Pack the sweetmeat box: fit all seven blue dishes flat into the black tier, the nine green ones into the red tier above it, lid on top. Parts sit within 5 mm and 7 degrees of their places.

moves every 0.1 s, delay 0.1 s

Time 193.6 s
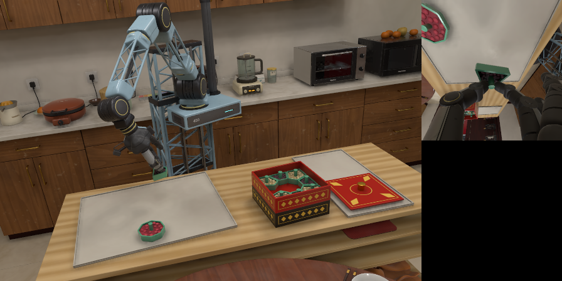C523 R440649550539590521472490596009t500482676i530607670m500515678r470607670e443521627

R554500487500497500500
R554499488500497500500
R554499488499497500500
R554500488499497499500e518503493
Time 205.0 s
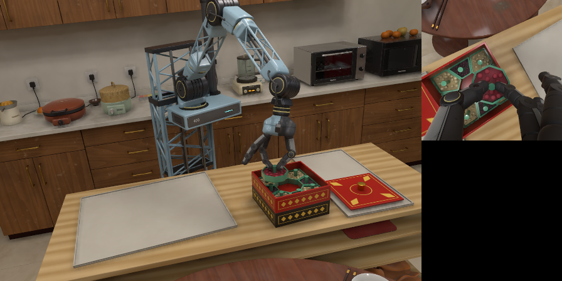C523 R548649534482595475405490530009t500482676i530603672m500515679r470605671e512522637

R531507507500496499500e513507499
R518506503e508505499
Re503502499
hold
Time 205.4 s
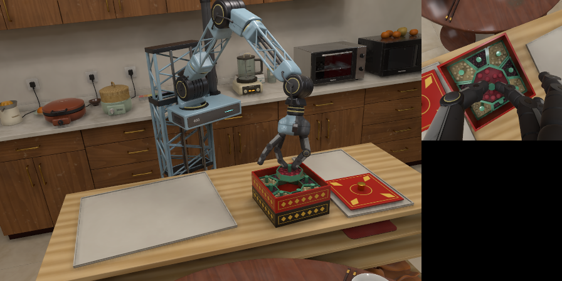C523 R560652537484595474404490525009t500482676i530603672m500515679r470605671e518525638

R499500500
R500500501
hold
hold
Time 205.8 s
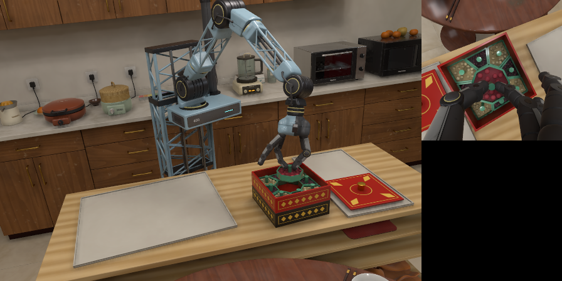C523 R560652537484595474404491525009t500482676i530603672m500515679r470605671e518525638

hold
hold
R498503500499498501500
R497509499
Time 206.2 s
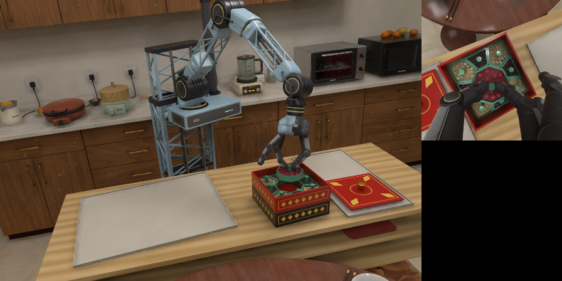C523 R559652537484595473403490524009t500482676i530603672m500515679r470605671e518525638

R498515499
R500518499499499500500
R500517500
R500515501
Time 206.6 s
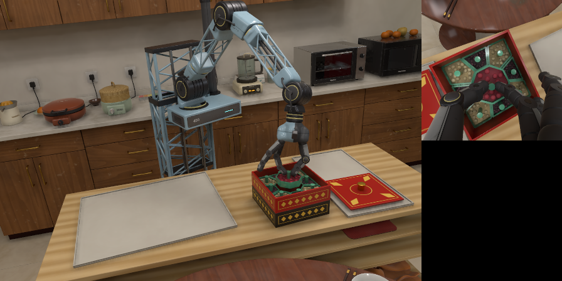C523 R559659536484595472403490523009t500482676i530603672m500515679r470605671e519527636

R500513501
R500512500
R500511500
R499511500
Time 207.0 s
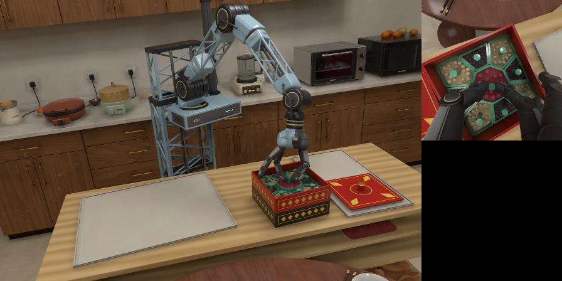C523 R559665537484595472403490523009t500482676i530603672m500515679r470605671e522529635

R499507500
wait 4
Rt500503499m500495498
R500499500t500501500m500499500
R500497500t500499500m500501500
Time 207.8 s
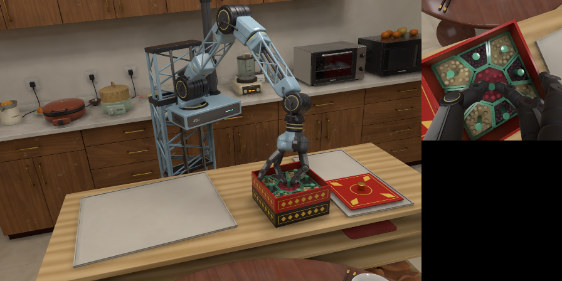C523 R559667537484595472403490523010t500482676i530603672m500515679r470605671e523531634

R500494500e495498499
R500486500t500499500m500501500
R502478501501500500500t500498500
R518477503502500499500t500495500i500504498m500505500r500503498
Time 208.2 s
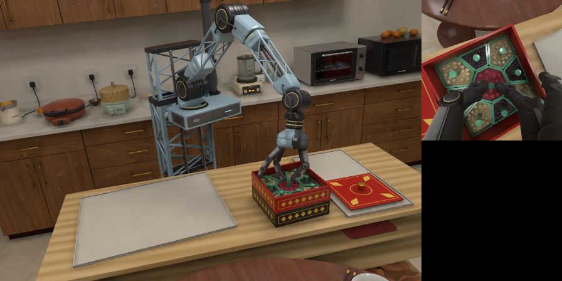C523 R559663536484595472403490523012t500481677i530603672m500517679r470605671e521529634

R534481504504500499500t500495499i500511493m500505499r500511492
R546489504506500498500t500497499i500513492r500514490
R552494505506500498500t500501499i500512492m500499499r500514490
R554498506506500497500t500499500i500510493m500501500r500509493e517523488
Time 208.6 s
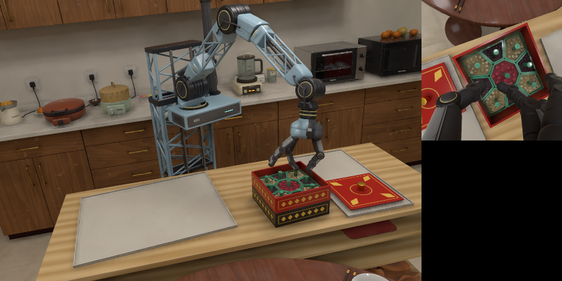C523 R574656539486597478403491522021t500477676i530614665m500521678r470616664e523530635

R555500506507500497500t500495500i500508494m500505500r500506495e517526486
R554501505507500497500t500491500i500506495m500509500e520529486
R554502506506500497500e522532488
R554505506506500497500t500495500m500504500e522536489
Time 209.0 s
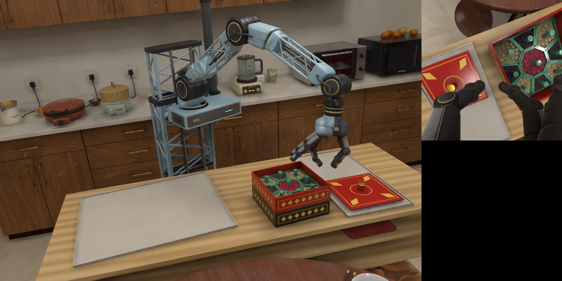C523 R598656543489599488403492522031t500472676i530623658m500526678r470624657e532542630

R553509505506500497500e524542487
R551516504506500497500
R548524505506500497500
R538532504504500497500
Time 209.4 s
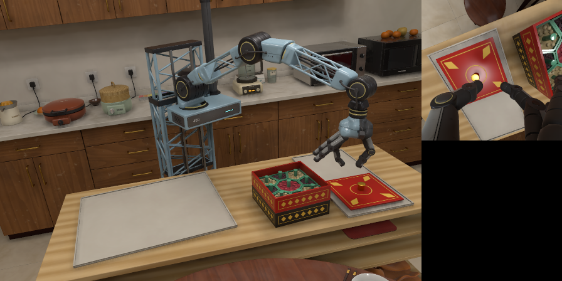C523 R623662546492600499403492521037t500469676i530624657m500529678r470625657e546566624

R528537503503500498500
R515534501
R507528500
R502514500
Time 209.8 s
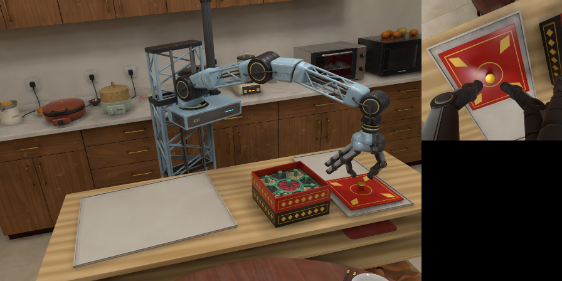C523 R631675548493600502403493521037t500469676i530624657m500529678r470625657e551581622

hold
R499500500500500499500
hold
hold
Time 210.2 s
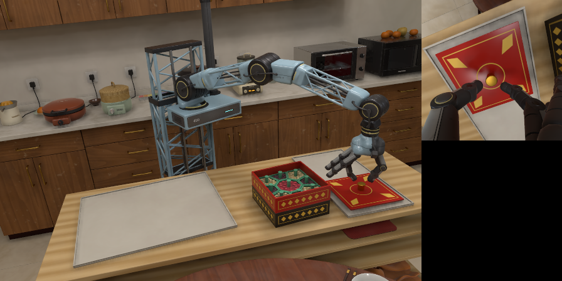C523 R631677548494600502402494521037t500469676i530624657m500529678r470625657e552582622

hold
hold
R500500499
hold
hold
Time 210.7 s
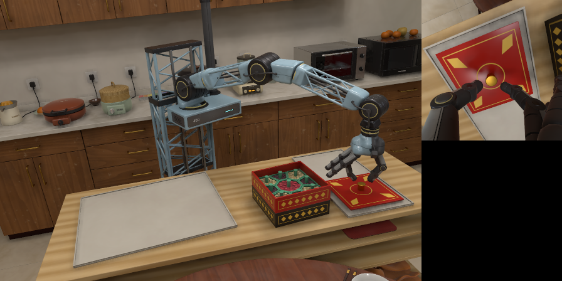C523 R631677548494600501402494521037t500469676i530624657m500529678r470625657e552582622

hold
R500505500
R499511500
R499513500500499500500
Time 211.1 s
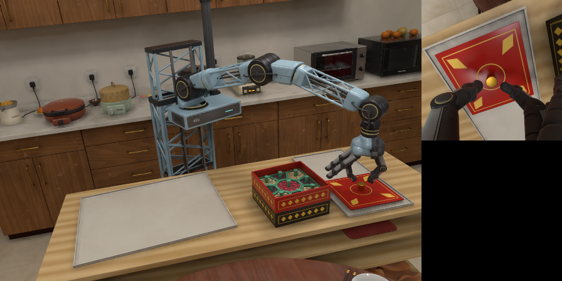C523 R631679548494600502402494521037t500469676i530624657m500529678r470625657e552583622

R499511500
R499511500
R500511500
R500507500
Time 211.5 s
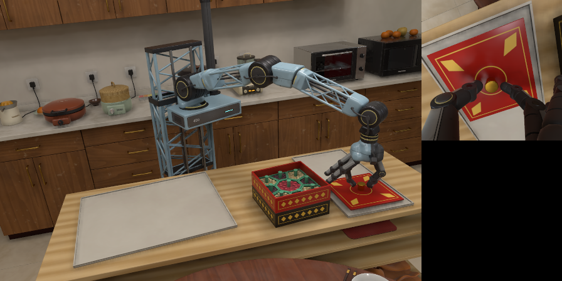C523 R631684547494600501402494520037t500469676i530624657m500529678r470625657e552585621

hold
R500500500
Rt500502500m500498500
Rt500505500m500494500
hold
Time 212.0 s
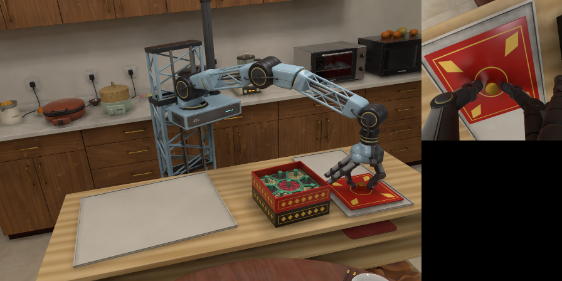C523 R631685547494600501402494520036t500469676i530624657m500528678r470625657e552586621

Rt500505500m500494500
Rt500505500m500494500
Rt500505500m500494500
Rt500505500m500499500
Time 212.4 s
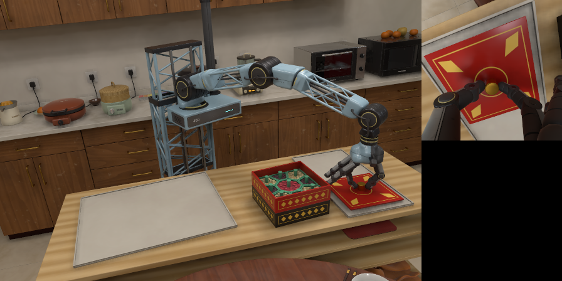C523 R631685547494600501402494520024t500475676i530624657m500522679r470625657e552586621

Rt500502499m500494498
Rt500506497i500494505m500488495r500497503
Rt500510496i500493506m500481492r500492506
Rt500511496i500492506r500491507
Ri500492506m500482493r500490508
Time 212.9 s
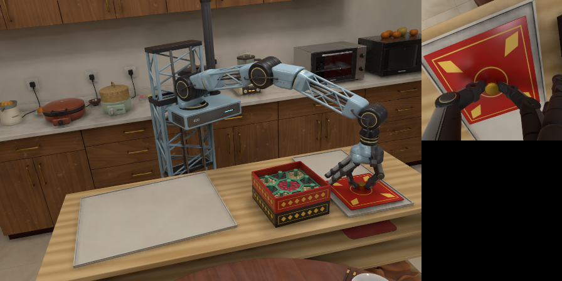C523 R631686547494600501402494520020t500477675i530620661m500520678r470621660e552586621

Ri500492506r500495504
Ri500492505r500497502
Ri500492505
Ri500492505
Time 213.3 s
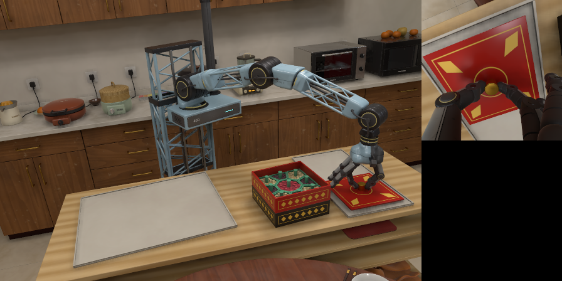C523 R631686547494600501402494520019t500477675i530611667m500519678r470610669e552586621

Rt500511496i500492505r500498501
R500498500i500492505r500497502
R499497500i500492504r500497502
Rr500497502
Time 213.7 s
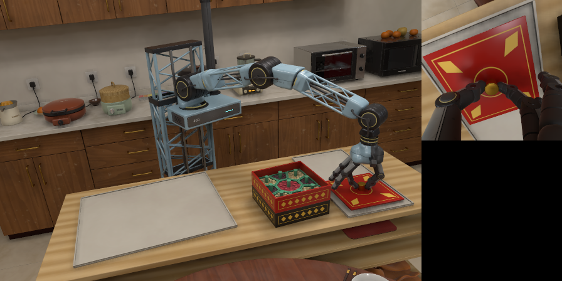C523 R631686547494600501402494520019t500477675i530601673m500519678r470607671e552586621

Rr500499500
Ri500497501
Rr500499500
R500493500r500496502
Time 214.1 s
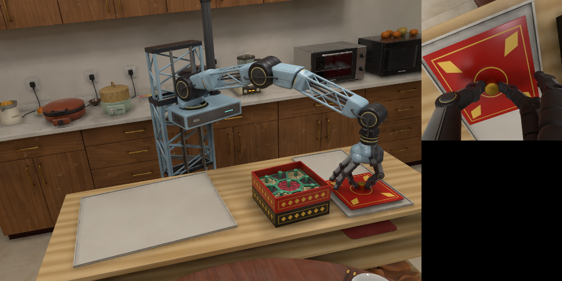C523 R631685547494600501402494520019t500477675i530596676m500519678r470604672e552585621

R500483500r500495503
R499471500
R497459500r500496502
R492452499r500498500
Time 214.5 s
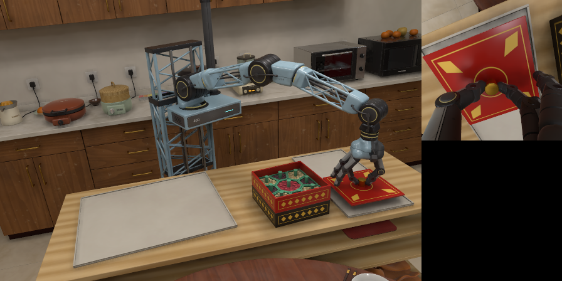C523 R631679547494600501402494520019t500477675i530594676m500519678r470600674e552582622

R484451499
R474455497500499501500r500498500e479461501
R466460495r500497501
R459469495500499500500
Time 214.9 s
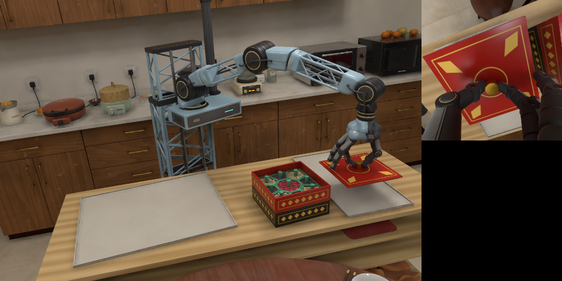C523 R625659546494600501402494520019t500477675i530594676m500519678r470597675e546567623

R453477495500498500500
R449485494501498500500
R448491493
R448496493501499501500
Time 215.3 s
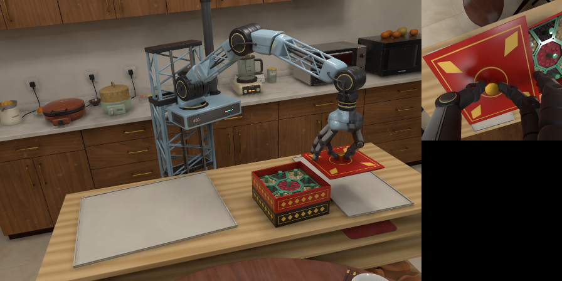C523 R605649543494600501402494517019t500477675i530594676m500519678r470595676e532549624

R448497494500498501500
R448499494500498500500e469479499
R447499494501498500500
R449501494
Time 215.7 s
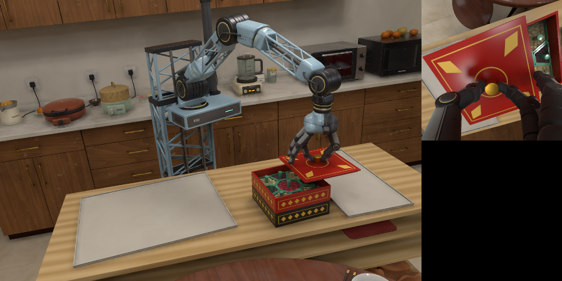C523 R583649540494600501401494515019t500477675i530594676m500519678r470595676e519538624

R454504494500499500500
R462508495500499501500
R473511496500499501500
R486510498
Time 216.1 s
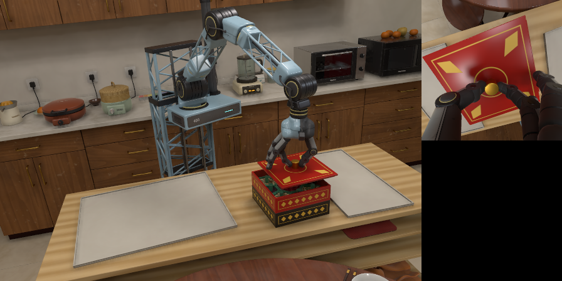C523 R563651537494600501401494513019t500477675i530594676m500519678r470595676e509533623

hold
hold
hold
hold
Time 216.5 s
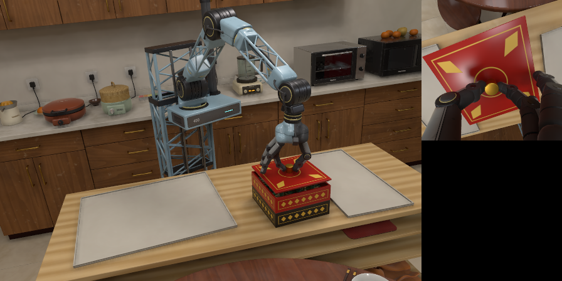C523 R559654536494600501401494512019t500477675i530594676m500519678r470595676e508533623

hold
hold
R500500501
hold
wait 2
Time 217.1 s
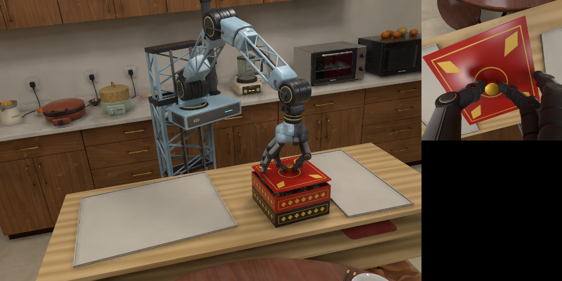C523 R559654536494600501401494512019t500477675i530594676m500519678r470595676e508533623

R499503500
R499508500
R499509500
R499506500
R499504500
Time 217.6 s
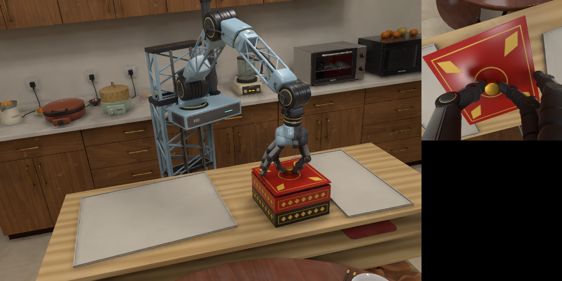C523 R559657536494600501401494512019t500477675i530594676m500519678r470595676e508534622

R500504500
R500503501
hold
hold
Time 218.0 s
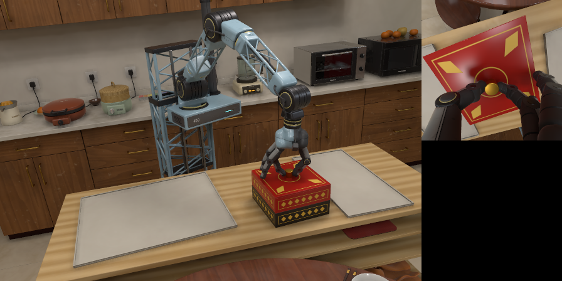C523 R559659536494600501401494513019t500477675i530594676m500519678r470595676e509534621

R500500500
R500501500t500508498m500487496
Rt500503499m500495499
Rt500499500m500501500
hold
Rt500499500
Rt500498500m500500499
Rt500496500m500502499
Rt500491501i500510495m500508500r500510495
Rt500489501i500519489m500509500r500516491
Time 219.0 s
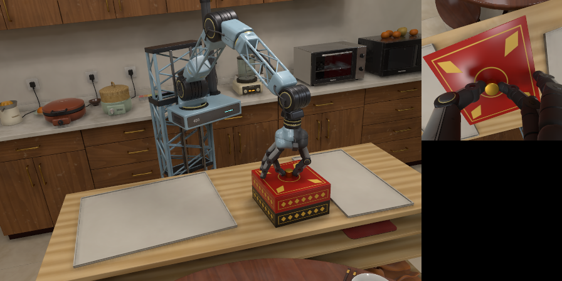C523 R559659536494600501401494513023t500476675i530594676m500522678r470595676e509534621

Rt500489501i500520489m500506500r500517491
Rt500490501i500519487m500502500r500515490
Rt500492501i500512491r500513491
R501500500i500509493r500511491
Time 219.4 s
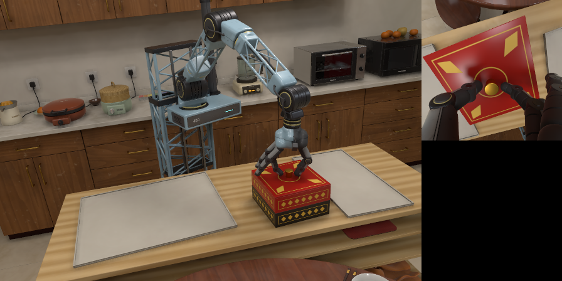C523 R559659536494600501401494513039t500467675i530615665m500529678r470613666e509534621

R501491500r500508494e497498500
R500479501t500497501
R497465504t500503500i500501499
R495459510t500506500
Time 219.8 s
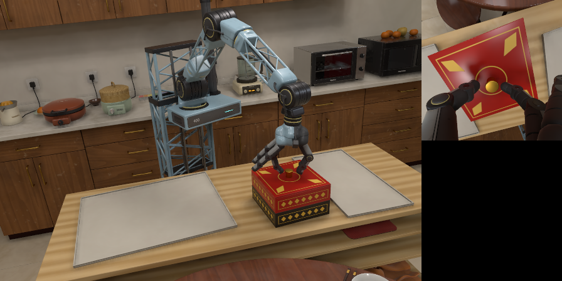C523 R559655536494600501401494512044t500462676i530624657m500529678r470625657e507533622

R489461522t500506500
R483468534
R479476542
R479483545e480469534
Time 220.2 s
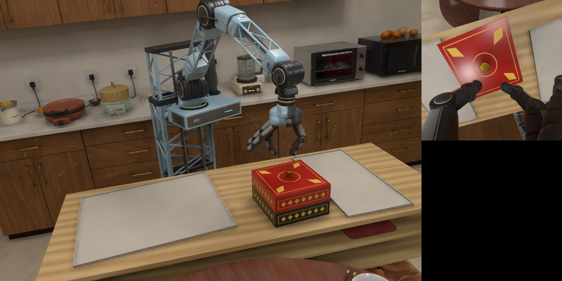C523 R554639545494600500401494513039t500467676i530625657m500529678r470625657e502521633

R479487544t500501500
R480488539
R485491532
R489494522
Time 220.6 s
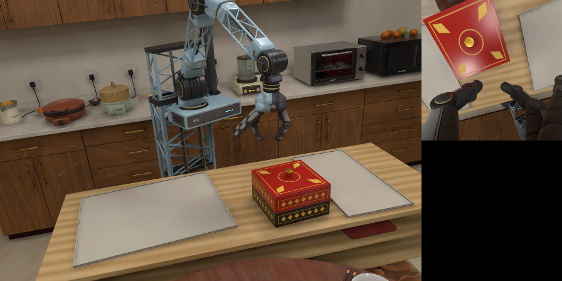C523 R544632563494600500401494513038t500468676i530625657m500529678r470624657e493508648

R494497511
R498499504
hold
hold
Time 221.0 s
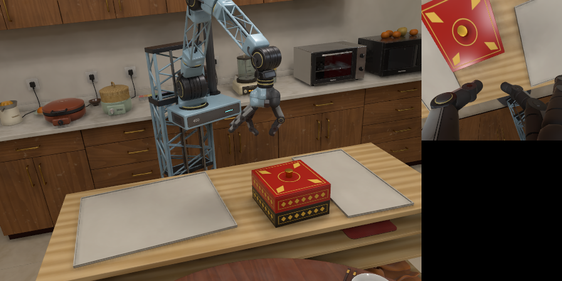C523 R541631569494600501401494513038t500469676i530625657m500529678r470624657e491505654

hold
hold
hold
hold
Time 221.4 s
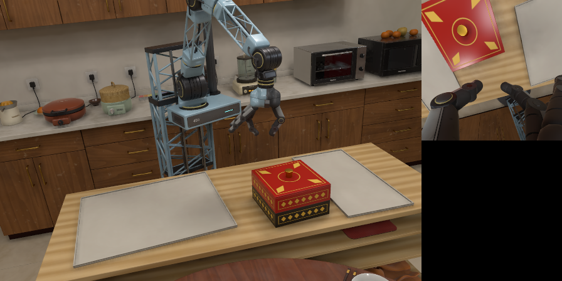C523 R541631569494600501401494513038t500469676i530625657m500529678r470624657e491505653

hold
hold
hold
hold
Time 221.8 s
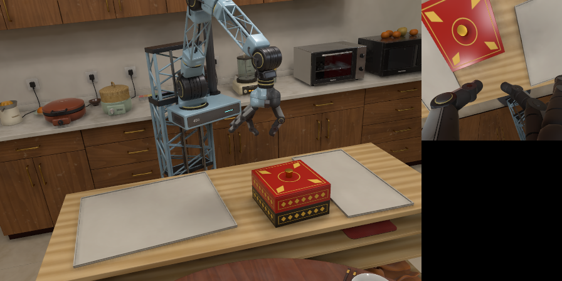C523 R541631569494600501401494513038t500469676i530625657m500529678r470624657e491505653

done
